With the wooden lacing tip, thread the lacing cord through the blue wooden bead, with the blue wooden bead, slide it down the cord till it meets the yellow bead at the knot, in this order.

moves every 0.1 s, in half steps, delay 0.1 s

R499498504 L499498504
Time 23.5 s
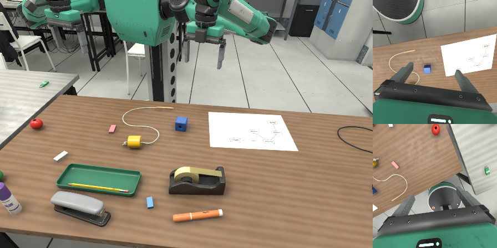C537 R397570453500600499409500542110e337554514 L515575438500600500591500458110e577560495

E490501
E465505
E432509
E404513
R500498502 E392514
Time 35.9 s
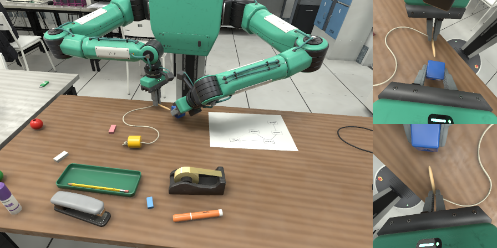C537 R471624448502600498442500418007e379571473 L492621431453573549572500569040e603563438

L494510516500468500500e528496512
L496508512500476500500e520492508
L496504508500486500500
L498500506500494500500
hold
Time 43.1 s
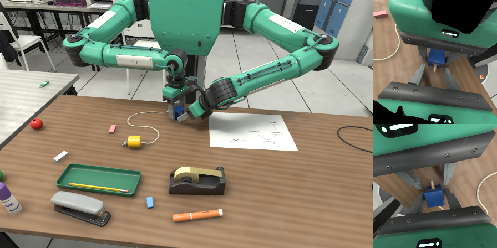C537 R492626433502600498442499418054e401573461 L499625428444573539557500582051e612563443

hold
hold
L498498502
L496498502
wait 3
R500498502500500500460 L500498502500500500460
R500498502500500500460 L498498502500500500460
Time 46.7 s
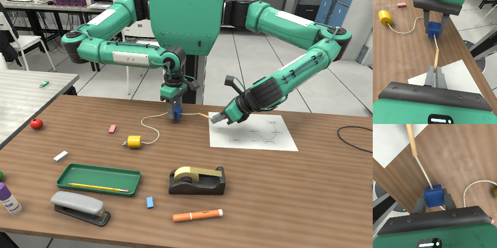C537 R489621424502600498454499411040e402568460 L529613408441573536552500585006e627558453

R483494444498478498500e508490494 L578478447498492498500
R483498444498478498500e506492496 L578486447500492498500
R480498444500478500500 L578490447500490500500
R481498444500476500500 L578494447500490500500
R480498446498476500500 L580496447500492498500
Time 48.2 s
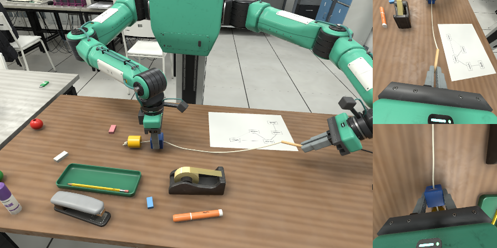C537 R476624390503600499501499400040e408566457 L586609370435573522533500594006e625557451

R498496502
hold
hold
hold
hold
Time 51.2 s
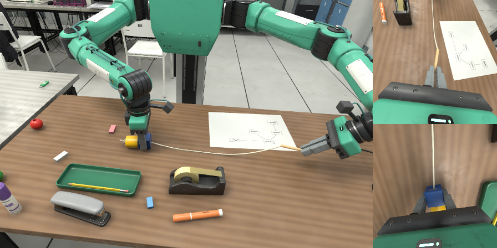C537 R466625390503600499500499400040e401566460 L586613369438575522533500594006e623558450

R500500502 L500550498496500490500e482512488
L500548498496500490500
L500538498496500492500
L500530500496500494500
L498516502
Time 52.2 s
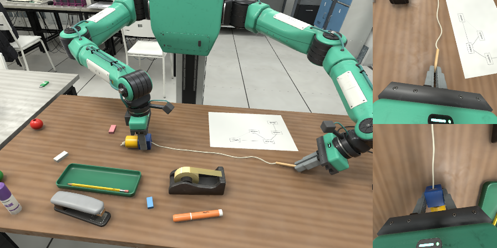C537 R466626390503600499500499400045e401566460 L586626367444581519533500594007e621562448

hold
hold
hold
hold
hold
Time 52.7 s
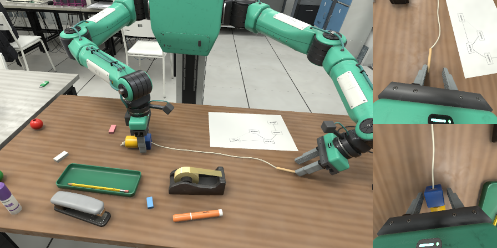C537 R466626390503600499500499400063e401566460 L586626367444581519533500594040e621562448

hold
R500490502 L500490502
R500476502 L502476502
R498452502 L508452500
R498426504 L514426496
R498410504 L518406494
R500404502 L520402496e494456492
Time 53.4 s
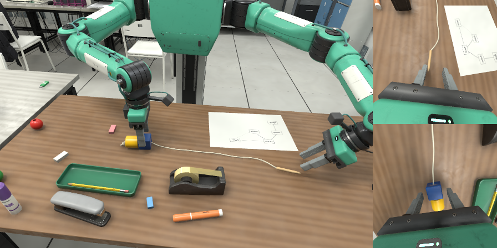C537 R466614390503600499500499400063e400559459 L589614366444581519533501594040e622556449

R500420502 L516418496
R500442502 L510442498
R498470502 L504468500
R498486502
hold
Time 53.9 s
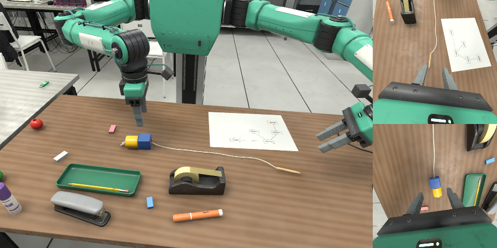C537 R466598390503600499500499400063e401553459 L592599365444581519533501594040e622550448

R498498502
hold
hold
hold
hold
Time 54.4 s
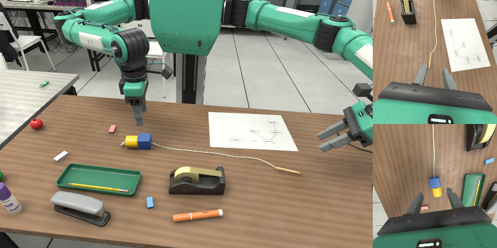C537 R466598390503600499500499400063e401553458 L592599365444581519533500594040e622550448

hold
hold
hold
hold
hold
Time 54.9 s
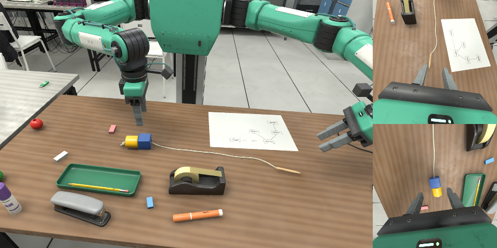C537 R466598390503600499500499400063e401553458 L592599365444581519533500594040e622550448

done
